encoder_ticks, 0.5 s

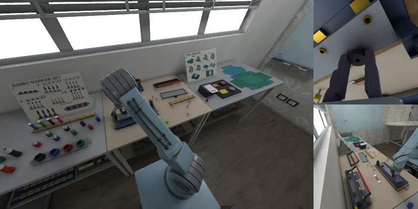R joints -32 44 -18 93 4 53 14, 583 187 63, 0 0 -100, 38 93 0, 23. Torso joints 530. Head -23 46. Camera 14 153 669, 64 -28 -72, -40 -92 0
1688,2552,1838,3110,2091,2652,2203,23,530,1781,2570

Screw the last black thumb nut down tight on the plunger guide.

1576,2609,1621,3098,2278,2733,2738,14,530,1782,2570
